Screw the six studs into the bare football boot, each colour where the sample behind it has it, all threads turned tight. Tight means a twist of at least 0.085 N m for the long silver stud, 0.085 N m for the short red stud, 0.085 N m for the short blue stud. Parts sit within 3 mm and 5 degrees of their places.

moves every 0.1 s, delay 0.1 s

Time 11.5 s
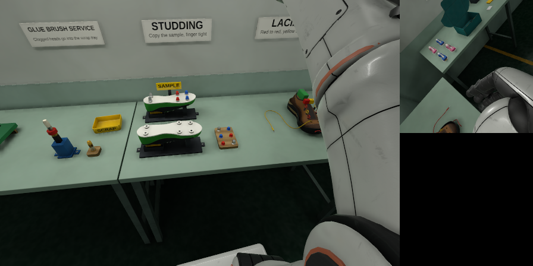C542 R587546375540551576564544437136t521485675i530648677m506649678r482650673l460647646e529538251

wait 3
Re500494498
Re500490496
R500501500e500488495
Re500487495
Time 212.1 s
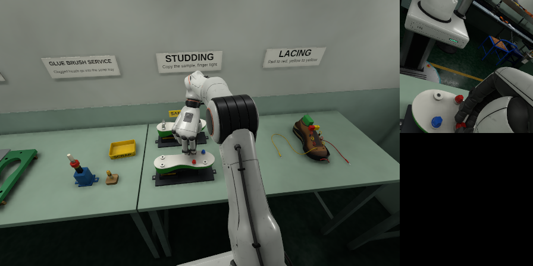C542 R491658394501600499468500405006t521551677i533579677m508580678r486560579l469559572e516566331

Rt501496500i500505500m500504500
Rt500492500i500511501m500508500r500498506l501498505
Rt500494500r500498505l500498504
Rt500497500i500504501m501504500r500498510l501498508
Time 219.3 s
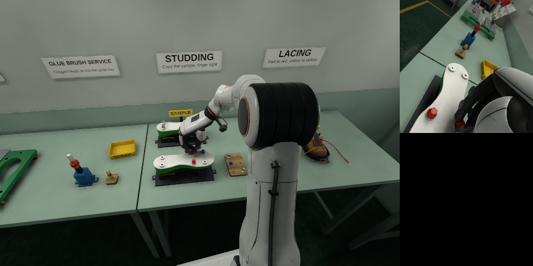C542 R491659395500600499402501522000t519556676i535581678m509570674r486559580l469559572e528545303

R500501497502545500500t507525490i495484494r500502499
R500501497502538500500
R499501497502531500500
R499501497501527499500
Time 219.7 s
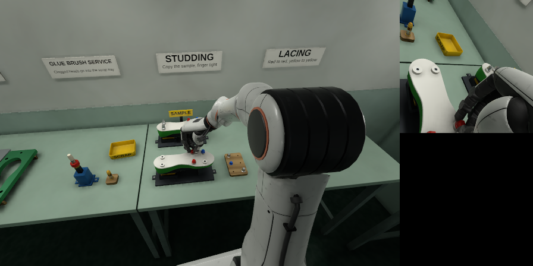C542 R491659395500600499430500571000t519556676i535582678m509570675r486561579l469559572e528540289

R499501497501524499500
R499501497501519500500t508525490i496482493m500497499
R500501498501517500500
R499501498500515499500
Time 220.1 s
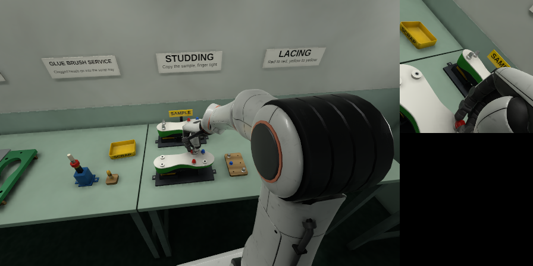C542 R491659394499600500455500590000t520556676i535582678m509571675r486561579l469559572e527538282

R499501498500514499500
R499501498500513500500
R499501498500512500500
R499501498500511500500t509524490i495481492m500498499
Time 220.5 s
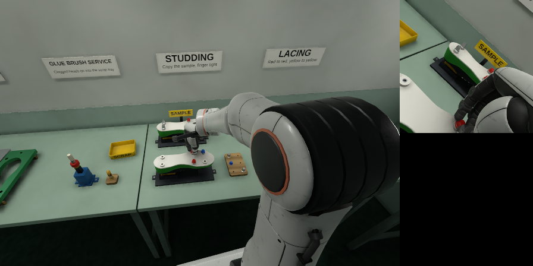C542 R491659394500600500474500597000t520557676i535582678m509571675r486561579l469559572e527538280

R499501498500512500500
R499502499500513500500
R499501499500514499500
R500501498499516499500
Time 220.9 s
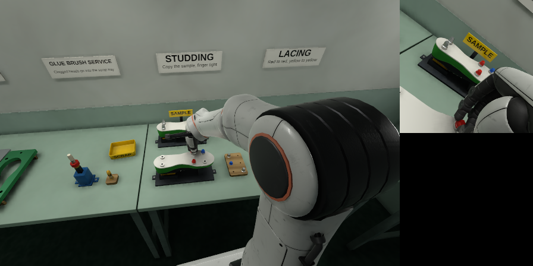C542 R491659394500600500493500600000t520557675i535582678m509571674r486561579l469559572e526538280

R500501498499519500500
R500501499500524500500t510524491i494480492m500498500
R500501499500530499500
R499501499500534499500
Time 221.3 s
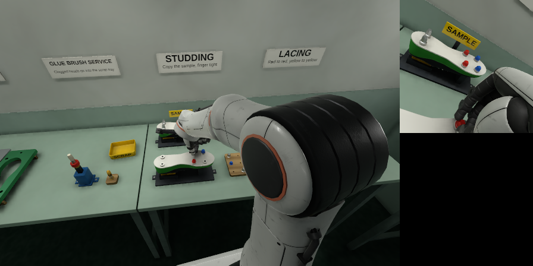C542 R491659394499600500529500596000t521556676i535582678m509570675r486561579l469559572e523538282

R500501499500540499500i495481493m500499500
R500501499499545499500
R500501499499548499500i495479491
R500501499499551499500
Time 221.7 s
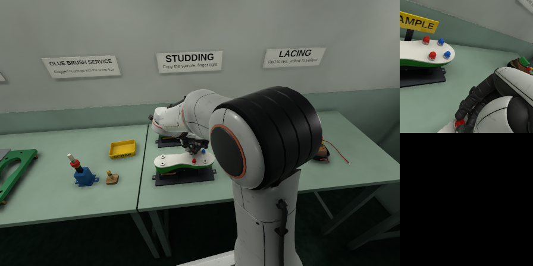C542 R491659394499600501581500559000t522556676i534583679m509569675r486561579l469559572e514543293

R500501499499553499500i496478491m500501501
R500501499499554500500
R501501499499555500500
R502501500499554500500
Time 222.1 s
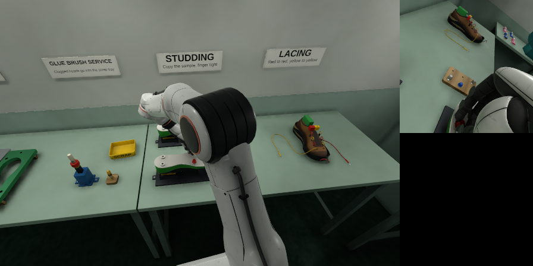C542 R490659393500600501598500482000t521556676i535582678m508569675r486561579l469559572e504554311

R502501500499553501500
R502501500499551501500
R502501500499545501500t512524491m499495497
R502501500499537501500
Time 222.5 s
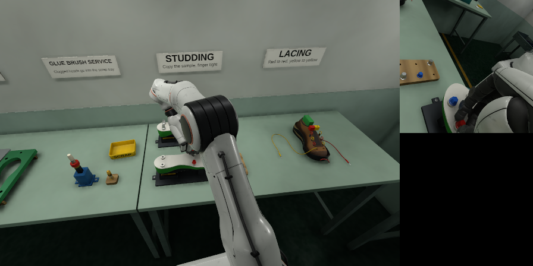C542 R490659394501600500560500420000t518557675i535580678m508571675r486561579l469559572e504565326

R502501499499528501500
R501501499500519501500t515524491m500495497
R501501499500512501500
hold
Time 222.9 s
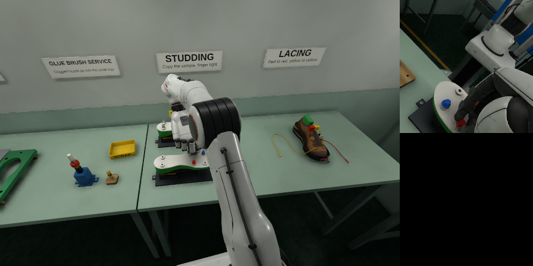C542 R490659394501600500533500406000t517558675i535580678m508571675r486561579l469559572e507568330

Rt517523491
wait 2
R501499499t509512496i497490496m500497498
R501498499t499500500i500499500m500499500
R502497499t500499500i500501500m500501500
R503497499t501498500i500502500m500502500
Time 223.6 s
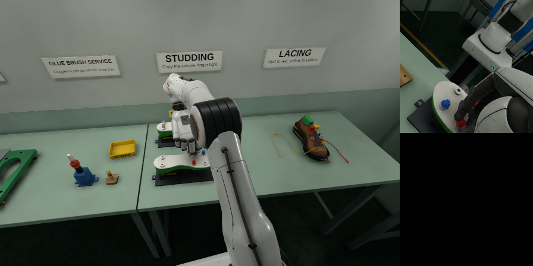C542 R490658394500600500533500405000t516556675i536581678m508572675r486561579l469559572e508568330

R503497500t501498500i499502500m500502500
Rt501498500i500502500m500503500
Rt502491500i500508499m500512501r500498505l501498504
Rt503491501i499508500m501516502l500498505
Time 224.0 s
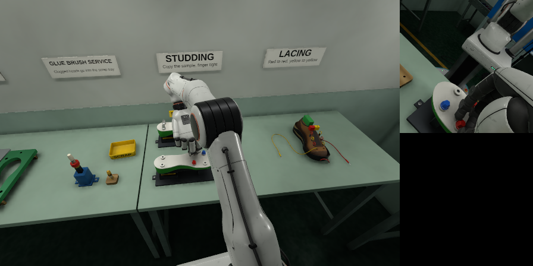C542 R490658394500600500532500405007t517552675i535585678m508577675r486560580l469559573e508568330

R502499499t503493501i498505500m501517503r500498510l501498508
Rt503497501i499499501m501507502r500498507l501498506
Rm501499500r500500505l500500504
Ri500498500m500496500r500500503l500500502
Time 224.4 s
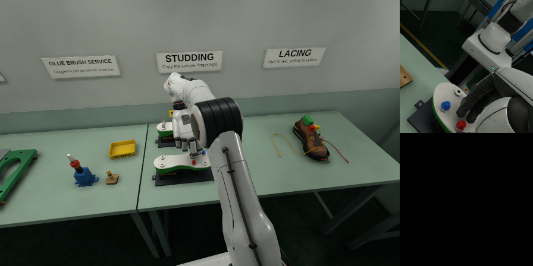C542 R490658394500600500532500405024t521545677i534589678m509591678r486558590l469556581e508568330

R501498499r500500503l501500503
R501494499l501500502
R501490499r500499502l501500502
R501488499
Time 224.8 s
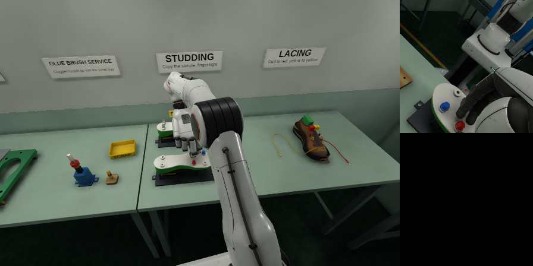C542 R491656394500600500532500405022t521545677i534588678m509588678r486557593l470556584e508567329

R506487500500498500500l500499501
R515484501500495500500
R529486502500487500500
R546492503500474500500
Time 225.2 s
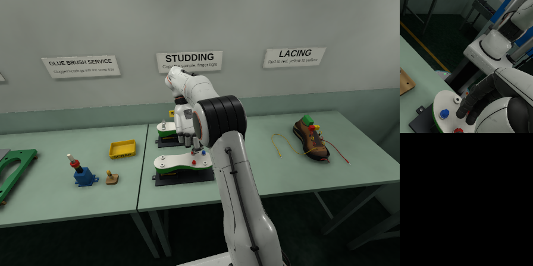C542 R497650395500600500541500409022t521545677i534588678m509588678r486557594l469555585e510564327

R556500504500463499500
R557507505500458499500
R553513504500456499500
R548520504500457499500
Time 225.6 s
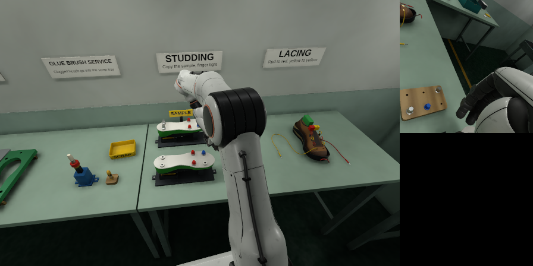C542 R521653397499600499586501449022t521545677i534588678m509588678r486557594l469555585e516554316

R543524503501459498500
R537533503501462498500
R528537501501468499500
R516533500501478499500
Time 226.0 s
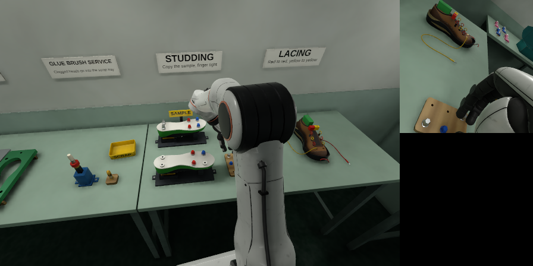C542 R537667399499600498600501502022t521545677i534588678m509588678r486557594l469555585e522548308

R506523499502488499500
R501513499502495499500
R500507498501498500500
R500502499
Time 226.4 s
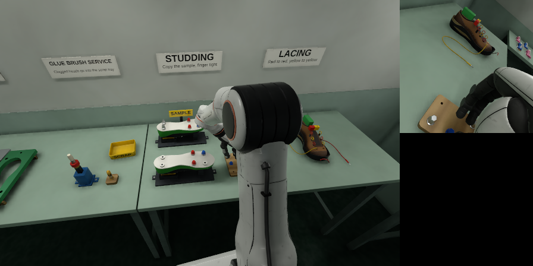C542 R538674399500600500599500514022t521545677i534588678m509588678r486557594l469555585e522548308

hold
hold
R501505499500497500500
R501512499500494500500
R500519499500492500500
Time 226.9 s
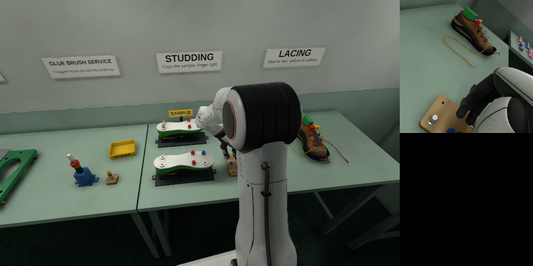C542 R539676399500600500598500518022t521545677i534588678m509588678r486557594l469555585e522548309

R500522499500491500500
R500519499500493500500
R500512499
R500506499501500500500
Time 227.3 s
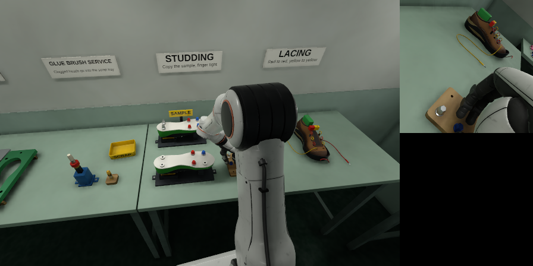C542 R538684399500600499596500528022t521545677i534588678m509588678r486557594l469555585e522550311

R500503499
R500502499
hold
hold
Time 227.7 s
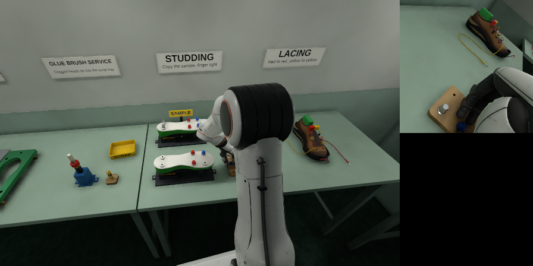C542 R538685399500600500596500528022t521545677i534587678m509588678r486557594l469555585e521550312

R500500499
Rt500503500i500498500m500498500
Rt500505500i500496500m500495500
Rt500505500
Rt500505500i500495500m500495500
R500500499t500505500i500495500m500495500
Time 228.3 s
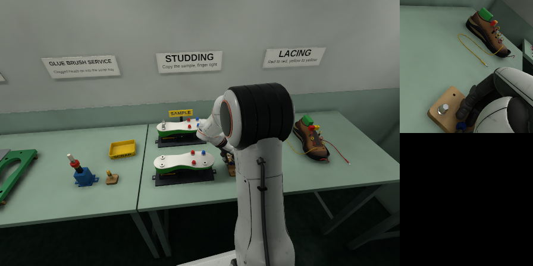C542 R538685399500600500596500528013t521549677i534584678m509583678r486557594l469555585e521550312

Rt500505500i500495500m500495500
Rt500500499i500495500m501500500
Rt500499499i500495500m500501499
Ri500495500
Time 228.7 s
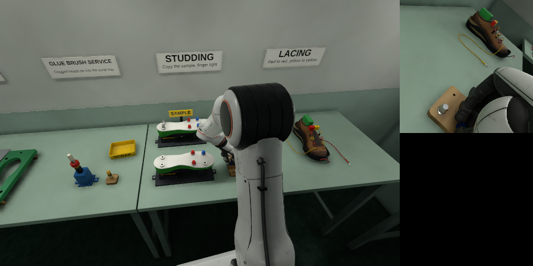C542 R538685399500600500596500528007t522551677i534579678m509581678r486557594l469555585e522550312

Rt500502500i499500500m500498500
Rt500505499i499499499m500497499r500501497l501501498
Rr500500496l501501496
R501500499m500497499r500500496
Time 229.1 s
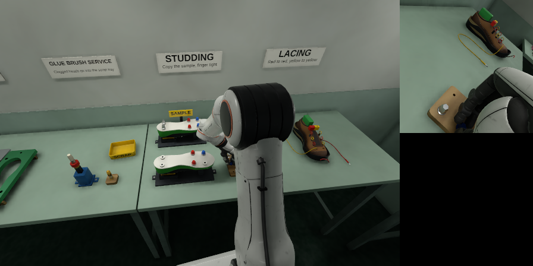C542 R538685399500600500596500528006t521551676i533577678m509581678r486557592l470556584e522550312

Rr500500496l500500496
Rr500501497l500501497
Rr500501497l500501497
hold
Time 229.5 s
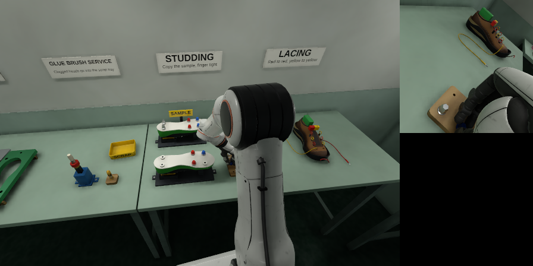C542 R538685399500600500596500528006t521552676i533577678m509580678r486558587l470557578e522550312

hold
R500498499
R500497499
R500495499
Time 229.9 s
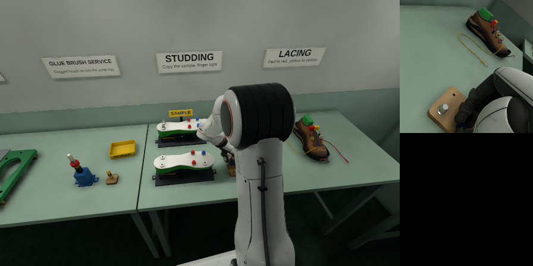C542 R538685399500600500596500528006t521552676i533577678m509580678r486558586l469557578e522550311

R500493499
R501492499
R501489499500499500500
R500480499500491500500
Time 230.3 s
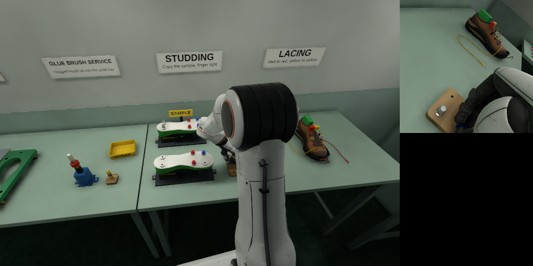C542 R538681399500600500596500529006t521552676i533577678m509580678r486558586l469557578e522548309

R498471498500480500500
R496466496500465500500
R495465496500454500500
R495472495500458500500
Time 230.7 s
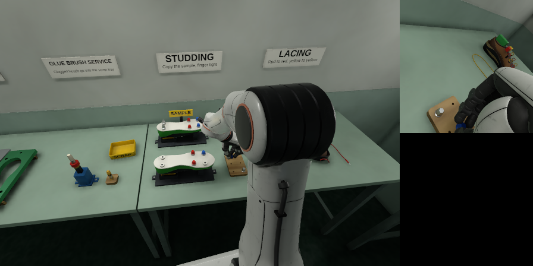C542 R537668398501600499571500570006t521552676i533577678m509580678r486558586l469557578e527540291

R495482495501468501500
R495487496500473501500
R496489497500477501500
R496490498501481501500
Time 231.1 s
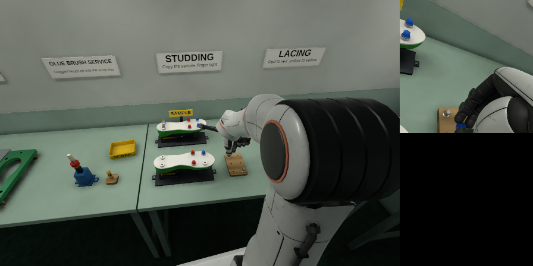C542 R534662397501600499535500594006t521552676i533577678m509580678r486558586l469557578e530538280

R497493498500485501500
R498493498500486501500
R497494498500487501500t500504499r499501499
R498495497500488501500
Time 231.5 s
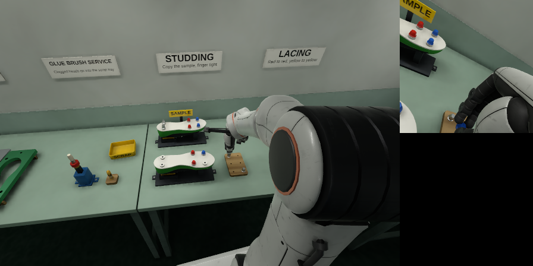C542 R533659396501600500513500599006t521552676i533577678m509580678r486558586l469557578e531537277

R497495498500488501500
R497494498500488500500
R497494498500487500500
R496495497500486501500
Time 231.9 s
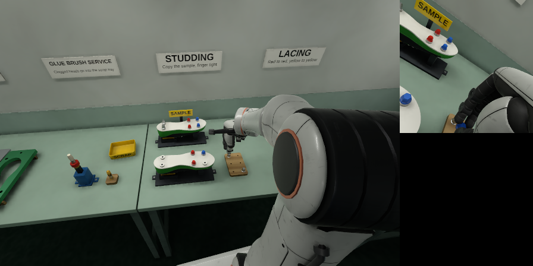C542 R531657395501600500494500600006t521552676i533577678m509580678r486558585l469557578e531537276

R496495497500485501500
R495494496500482500500
R494492496500479500500
R493491496499476501500
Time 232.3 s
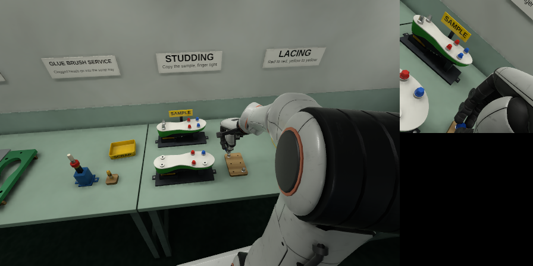C542 R529654394501600500468500595006t521552676i533577678m509580678r486558585l469557578e532537276

R492491494499471501500
R490491493499468501500
R488491492499463501500
R485490490499455501500
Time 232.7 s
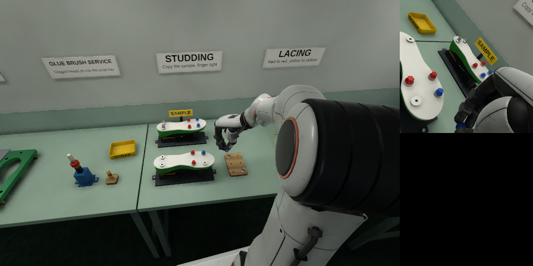C542 R524650391501600501427500568006t521552676i533577678m509580678r486558585l469557578e533538282

R482490488498450501500
R479491486498448500500
R476493484498447500500
R473496482497445500500
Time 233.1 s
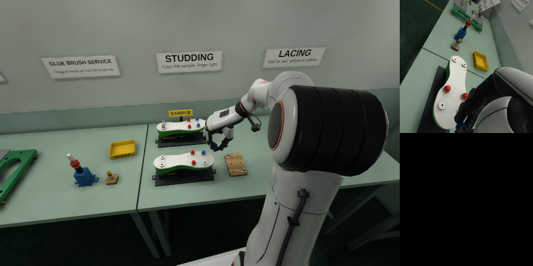C542 R515645386501600503400501498006t521552676i533577678m509580678r486558585l469557578e534542296

R474500483497452500500
R477504486497464500500
R484505489497477500500
R493505493497489499500
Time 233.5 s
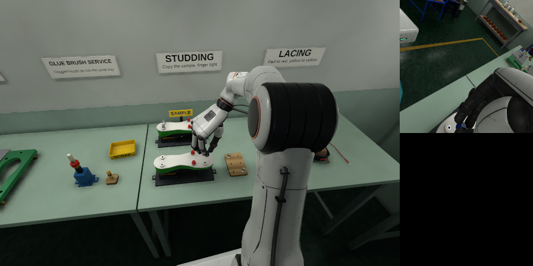C542 R505646380499600502417501444006t521552676i533577678m509580678r486558585l469557578e530546305

R499504496
R501502498499500500500
hold
hold
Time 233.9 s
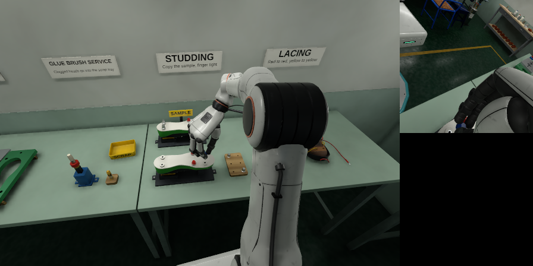C542 R505647379500600500418500442006t521552676i533577678m509580678r486558585l469557578e530546306

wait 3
R500500498
hold
hold
R501499499
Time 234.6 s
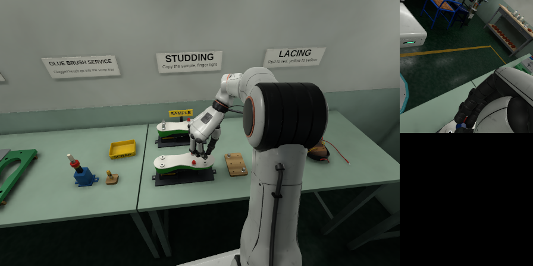C542 R505647379500600500418500442006t521552676i533577678m509580678r486558585l469557578e530546306

hold
R501500499
R500505499
R500510499
R500515499
R501517499
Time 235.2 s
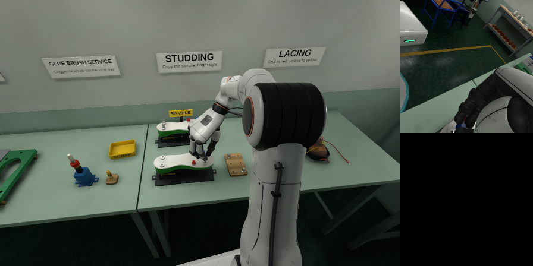C542 R505652379500600500418500443006t521552676i533577678m509580678r486558585l469557578e530547308

R501514499
R500509498
R500505498
R501503499
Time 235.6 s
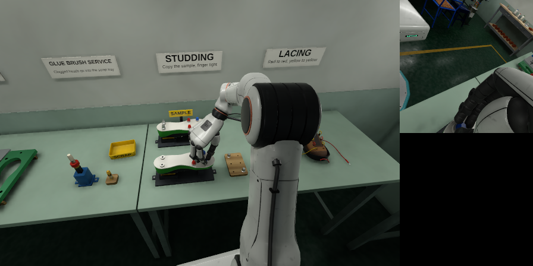C542 R505657379500600500418500443006t521552676i533577678m509580678r486558585l469557578e530548309

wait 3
R500500499
R500501499
hold
hold
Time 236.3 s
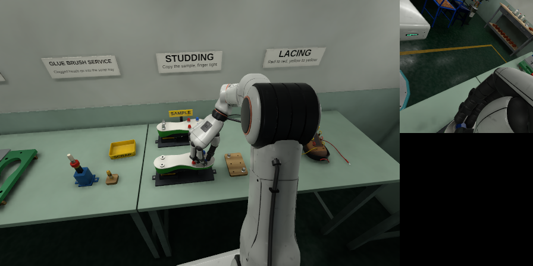C542 R505657379500600500418500443005t521552676i533577678m509580678r486558585l469557578e530548310

R501500499500510500500t499507498i500498499m499495498
R501500499500523500500t500511497i499496499m499494497r500501498l501501498
R501500498500537500500m499493497r500501497l501501497
R500500498501547500500r500501496
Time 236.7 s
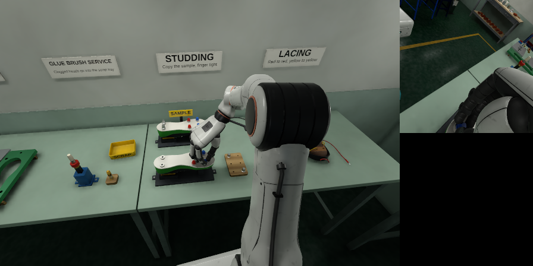C542 R505658379501600499404500471003t520553676i533576678m508580678r486559584l470558576e531545303

R500499498501553500500r500501497l500501497
R500499498502553501500r500501497
R500499498502548500500
R500499498502545500500r499502498
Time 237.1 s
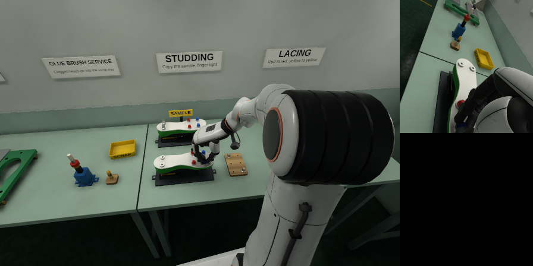C542 R505658379500600498411501546003t520554676i533577678m508580678r486560580l469559573e531538283

R500499499502538500500
R500499498502531500500
R500500499502527499500t502510497i499495498m500492496
R500500499501523499500
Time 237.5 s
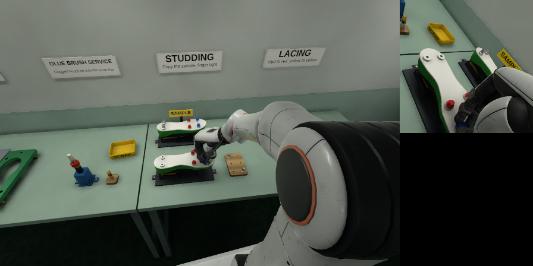C542 R504658379500600499445501583003t520554676i533576678m508580678r485561579l469559573e530537269

R500499499501519499500
R500499499501517499500
R501499499501514500500
R501499500501512500500
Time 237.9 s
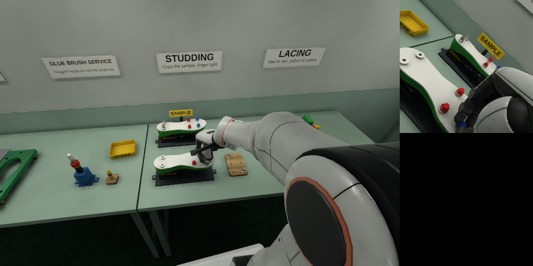C542 R505658378500600500468500595003t520554676i534576678m509580678r485561579l469559573e531537263

R501500500500512500500
R500499500500512500500
R500500500500511500500
R501500500500511500500
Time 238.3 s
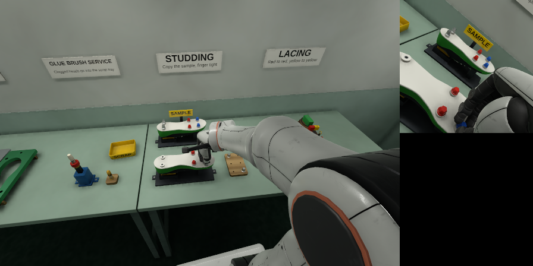C542 R504658379500600500485500599003t520554676i534576678m509580678r485561579l469559573e531537262

R501500499500512500500
R501500499500514499500
R501500500500516499500
R501500500500518500500
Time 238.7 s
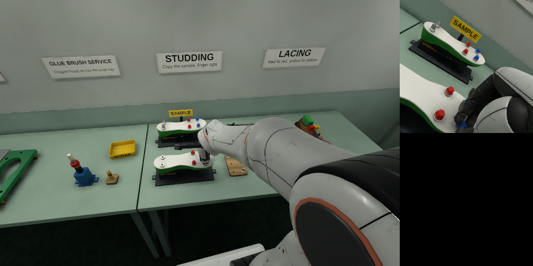C542 R505658378500600500506500600003t520554676i534576678m509580678r485561579l469559573e532537262

R501500500500523500500
R501500500500528499500
R501499500500531499500
R501499501500537500500
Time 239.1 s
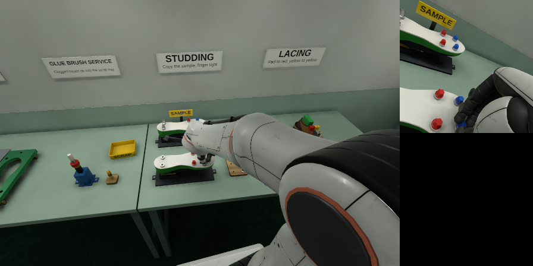C542 R505658379500600500544500590003t520554676i534576678m509580678r485561579l469559573e530537268

R501500501499544500500t503510497m499491495
R501500500499548499500
R501500500499552499500
R502500500499553500500
